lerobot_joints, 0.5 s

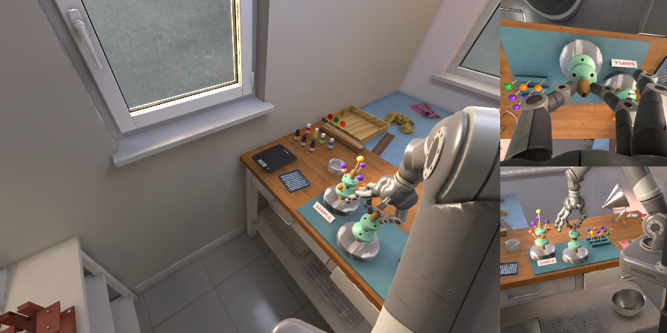R joints -12 24 -23 108 0 57 -93, 578 -47 224, 4 4 -100, 52 85 5, 20, tips 0 -23 175, 30 95 176, 0 20 178, -30 96 176. Torso joints 899. Base. Camera 15 188 872, 66 28 -70, 39 -92 0
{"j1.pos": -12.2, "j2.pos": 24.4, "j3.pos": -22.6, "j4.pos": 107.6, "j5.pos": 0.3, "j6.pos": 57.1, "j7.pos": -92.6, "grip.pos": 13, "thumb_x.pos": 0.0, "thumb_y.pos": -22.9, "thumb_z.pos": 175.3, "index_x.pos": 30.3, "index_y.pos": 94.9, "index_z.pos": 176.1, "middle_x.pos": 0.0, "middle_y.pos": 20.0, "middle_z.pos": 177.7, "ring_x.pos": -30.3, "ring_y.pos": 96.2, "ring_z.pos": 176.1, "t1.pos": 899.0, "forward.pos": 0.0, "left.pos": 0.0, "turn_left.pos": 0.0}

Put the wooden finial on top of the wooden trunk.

{"j1.pos": -21.4, "j2.pos": 25.5, "j3.pos": -32.7, "j4.pos": 108.6, "j5.pos": 4.5, "j6.pos": 56.6, "j7.pos": -50.2, "grip.pos": 3, "thumb_x.pos": 0.0, "thumb_y.pos": -14.8, "thumb_z.pos": 172.5, "index_x.pos": 30.3, "index_y.pos": 95.8, "index_z.pos": 176.0, "middle_x.pos": 0.0, "middle_y.pos": 5.6, "middle_z.pos": 172.2, "ring_x.pos": -30.3, "ring_y.pos": 95.8, "ring_z.pos": 176.3, "t1.pos": 899.0, "forward.pos": 0.0, "left.pos": 0.0, "turn_left.pos": 0.0}
